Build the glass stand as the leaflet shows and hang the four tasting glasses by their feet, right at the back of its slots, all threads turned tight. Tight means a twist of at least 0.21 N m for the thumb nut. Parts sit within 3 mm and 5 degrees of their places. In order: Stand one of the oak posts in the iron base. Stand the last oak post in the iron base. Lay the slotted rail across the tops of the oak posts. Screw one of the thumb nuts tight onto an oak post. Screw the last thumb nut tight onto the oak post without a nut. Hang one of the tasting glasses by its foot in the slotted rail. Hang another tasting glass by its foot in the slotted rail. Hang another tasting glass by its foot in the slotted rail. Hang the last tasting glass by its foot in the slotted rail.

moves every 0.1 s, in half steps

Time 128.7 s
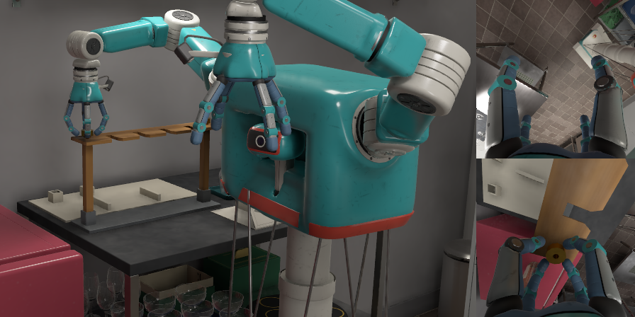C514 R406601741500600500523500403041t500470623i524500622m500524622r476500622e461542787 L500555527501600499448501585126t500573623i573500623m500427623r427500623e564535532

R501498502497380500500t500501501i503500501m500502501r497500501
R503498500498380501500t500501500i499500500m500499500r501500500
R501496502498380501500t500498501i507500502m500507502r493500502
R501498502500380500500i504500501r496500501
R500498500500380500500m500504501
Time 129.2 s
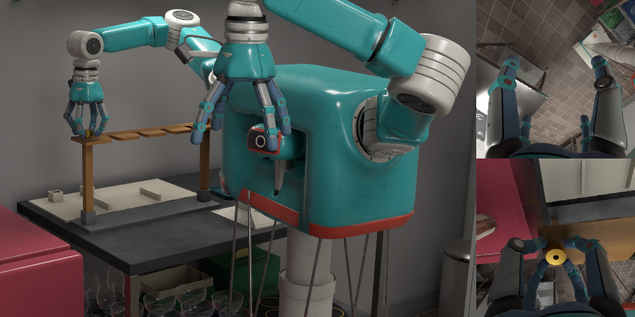C514 R406601741500600500599500489040t500473623i526500623m500526623r474500623e462541787 L500555527501600499448501585126t500573623i573500623m500427623r427500623e564535532

R502498499498380501500
R501496502498388501500
R501496502500428500500
hold
hold
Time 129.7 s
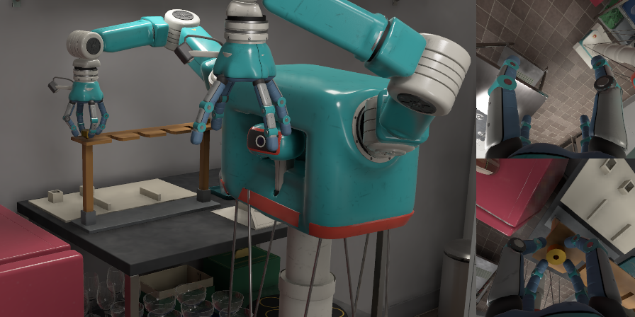C514 R406601741500600500586500551041t500472623i527500623m500527623r473500623e461541787 L500555527501600499448501585126t500573623i573500623m500427623r427500623e564535532

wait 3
R501498502
hold
R504500502
hold
R501498502
hold
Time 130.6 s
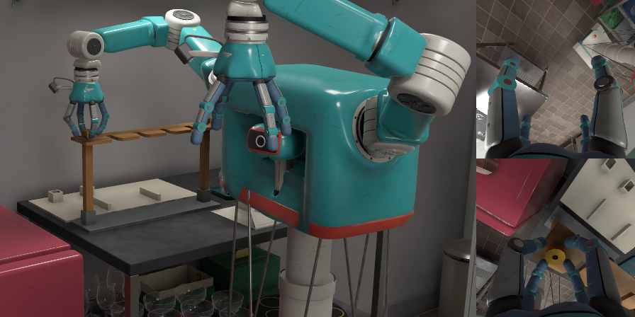C514 R407601741500600500586500551041t500472623i527500623m500527623r473500623e462541787 L500555527501600499448501585126t500573623i573500623m500427623r427500623e564535532

Rt500508500i495500500m500495500r505500500
Rt500510500
Rt500504500i495500500
Rt500504500i495500500m500495500r505500500
Ri495500500m500495500r505500500
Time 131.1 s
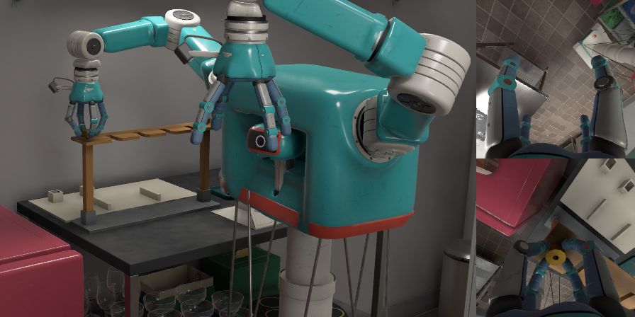C514 R407601741500600500586500551028t500480623i521500623m500521623r479500623e462541787 L500555527501600499448501585126t500573623i573500623m500427623r427500623e564535532

Rt500503499i497500499m500497499r503500499
Rt500506498i493500497m500492497r507500497
Rt500508497i490500495m500489495r511500495
Rt500508496i490500495m500489495
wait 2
R501496502500548500500t500507497i491500496
R501496502500598500500e500506503
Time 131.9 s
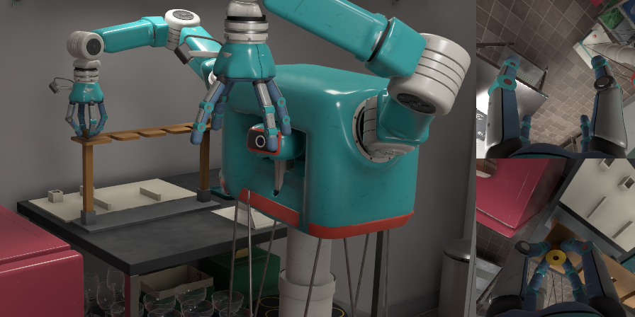C514 R407601741500600500592500540024t500482622i519500622m500520623r481500623e462541787 L500555527501600499448501585126t500573623i573500623m500427623r427500623e564535532

R501496502500620500500
R500496500500620500500
R501496502503622500500
R501496502503620500500
R500496500500620500500
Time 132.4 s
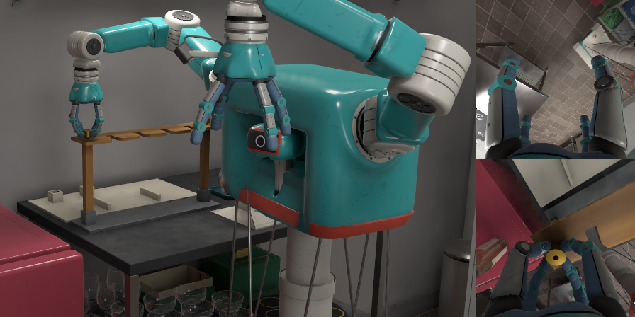C514 R406601741500600500583500444025t500482623i519500622m500520623r481500623e462542787 L500555527501600499448501585126t500573623i573500623m500427623r427500623e564535532

R500496500500620500500
R501496502500620500500t500506497i493500497m500492496r508500496
R502496499502622499500t500505498i494500498r507500497
R502496499502622499500
R500496500500620500500m500492497
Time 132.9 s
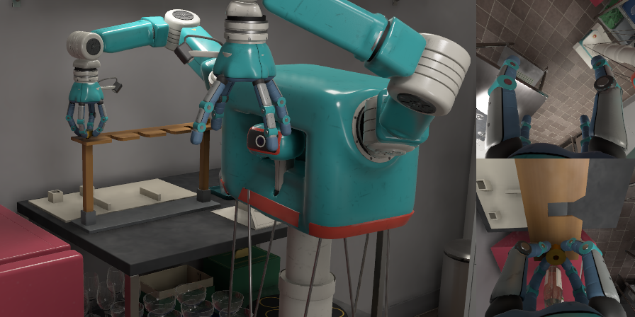C514 R406601741501600500475500403025t500481623i520500623m500520622r481500622e462541787 L500555527501600499448501585126t500573623i573500623m500427623r427500623e564535532

R501496502501620502500
R501496502503622500500
R500498500502622499500
R500498500500620500500
R500496500500620500500
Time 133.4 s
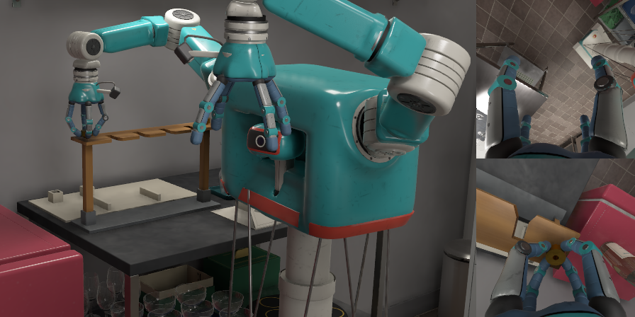C514 R406601741500600500402500480025t500481623i519500623m500520622r481500622e462541787 L500555527501600499448501585126t500573623i573500623m500427623r427500623e564535532

R501496502500620500500t500507496i491500496m500491496r509500496
R500498500501620502500e500506503
R502498499503622500500t500508496
R502496499500622500500m500490496
R501496502500620500500
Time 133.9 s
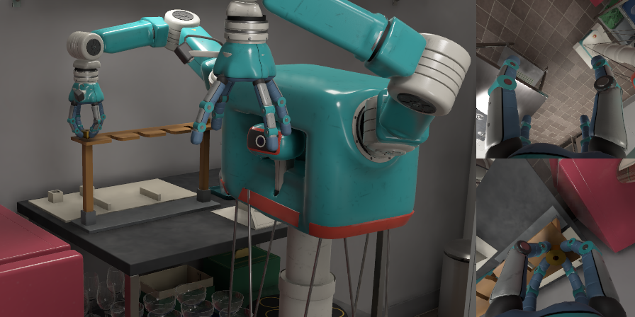C514 R406602741500600500439500579025t500481622i519500622m500520622r481500622e462541787 L500555527501600499448501585126t500573623i573500623m500427623r427500623e564535532

R501496502500620500500
R501496502502622499500t500506498i493500498m500492497r508500497
R501496502502622499500t500502499i498500499m500497499r503500499
R503496500500612500500t500499500i501500500m500501500r499500500
R503498500501570502500t500498500i502500500m500502500r498500500
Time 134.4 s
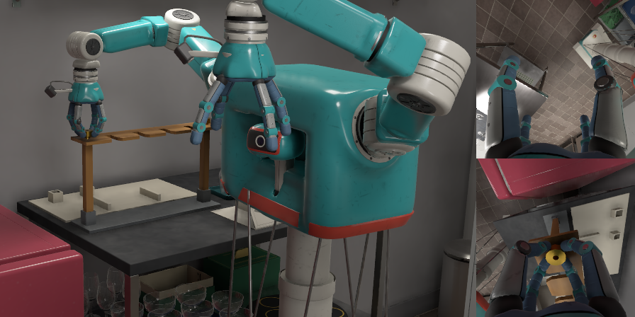C514 R406601741501600500542500591026t500481623i520500623m500520623r480500623e462541787 L500555527501600499448501585126t500573623i573500623m500427623r427500623e564535532

R501498502501518502500t500497500i503500500m500503500r497500500
R501498502500456500500t500496500i504500500m500504500r496500500
R500498500499406498500t500495500i505500500m500505500r495500500
R500498500499384498500t500495500
R501498502498380501500i503500500m500503500r497500500
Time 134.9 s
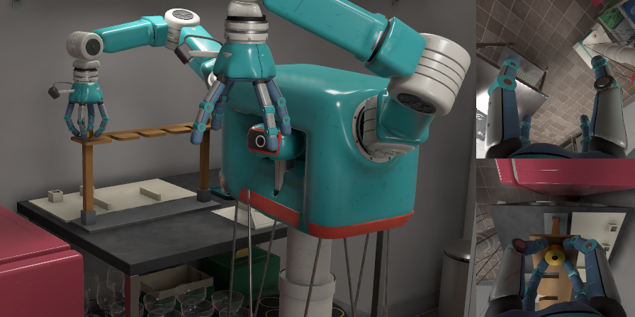C514 R406602741501600500498500600037t500475623i525500623m500525623r475500623e462541787 L500555527501600499448501585126t500573623i573500623m500427623r427500623e564535532

R503496500498380501500
R503496500498378501500
R500498500500378500500
R500498500500380500500r499500500
R501498502499380498500
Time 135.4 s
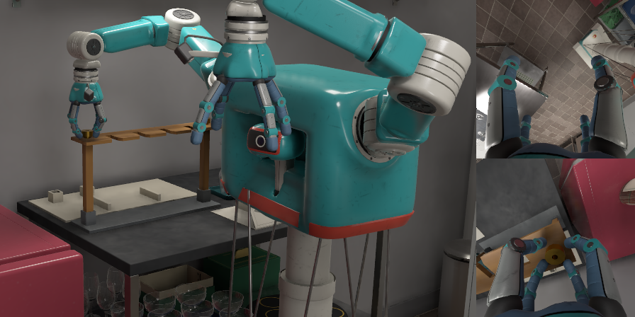C514 R406601741500600500409500542040t500473623i527500623m500527623r473500623e462541787 L500555527501600499448501585126t500573623i573500623m500427623r427500623e564535532

R501498502499380498500
R501498502498380501500e500508503
R501498502498380501500
R502496499498378501500
R501498502500378500500
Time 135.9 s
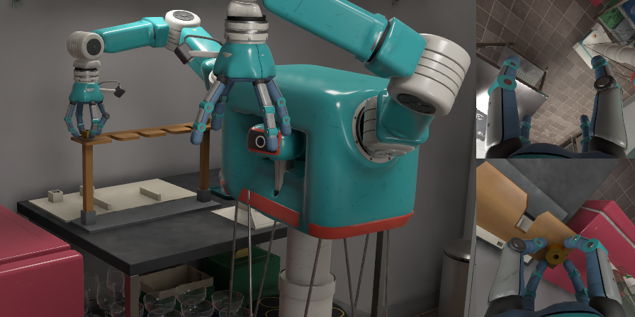C514 R406601741500600500423500436041t500473623i527500623m500527623r473500623e462542787 L500555527501600499448501585126t500573623i573500623m500427623r427500623e564535532

R501498502500380500500
R500498500500380500500i501500500
R502498499500378500500
R501498502500380500500
R501496502497380500500
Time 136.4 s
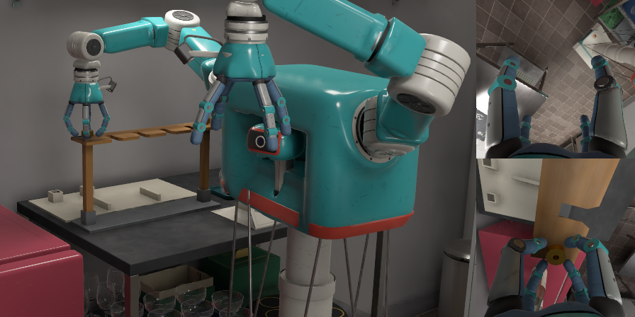C514 R406602741500600501523501403041t500473623i527500623m500527623r473500623e462542787 L500555527501600499448501585126t500573623i573500623m500427623r427500623e564535532

R501496502497378500500
R500498500498380501500
R502498499500380500500
R503498500500378500500
R501498502498378501500t500503500i497500500m500496500r504500500
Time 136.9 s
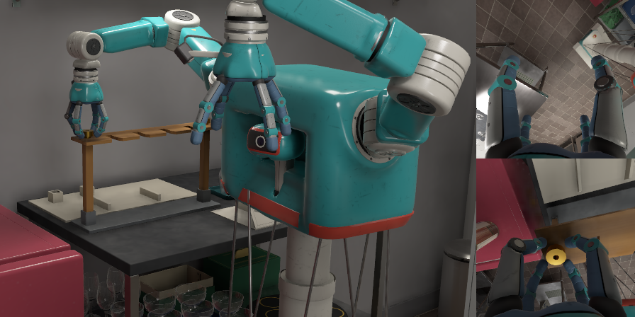C514 R406601741501600500598500479041t500473623i527500623m500527623r473500623e462542787 L500555527501600499448501585126t500573623i573500623m500427623r427500623e564535532

R501498502498380501500t500509500i490500500r510500500
R501498502500388500500m500496500r507500500
R501498502500430500500t500504500i496500500m500496500
R500496500500474500500t500503500i496500500m500496500r501500500
Ri501500500m500496500
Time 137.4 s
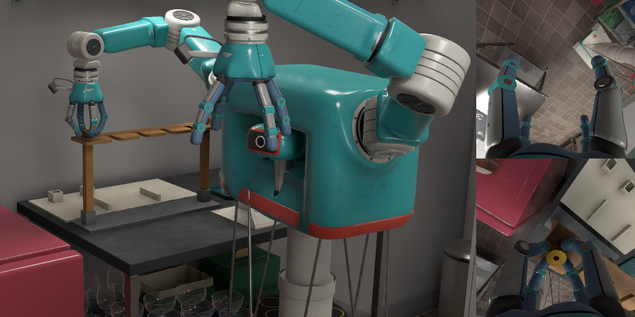C514 R406602741500600500586500552029t500480623i520500623m500523623r479500623e462541787 L500555527501600499448501585126t500573623i573500623m500427623r427500623e564535532

Rt500501500i498500500m500499500r502500500
Rt500503498i493500497m500494497r507500497
Rt500507497i488500495m500489495r512500495
R501498502500508500500t500508496i487500494m500487494r514500494
R503498500500550500500
R503498500500594500500
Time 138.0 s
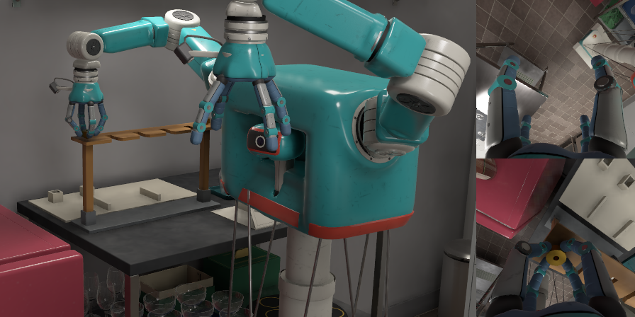C514 R406602741500600500592500539025t500482622i519500623m500520622r481500623e462541787 L500555527501600499448501585126t500573623i573500623m500427623r427500623e564535532

R501496502500616500500
R501496502500620500500
R500498500502622499500e498504501
R502498499502620499500
R502496499503620500500
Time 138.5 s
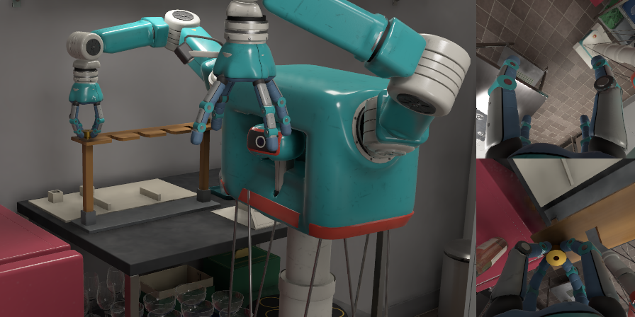C514 R406602741501600500577500436025t500482622i519500623m500520622r481500623e462542787 L500555527501600499448501585126t500573623i573500623m500427623r427500623e564535532

R501496502501622502500
R501498502500622500500
R500498500500620500500
R500496500502620499500
R500496500500622500500
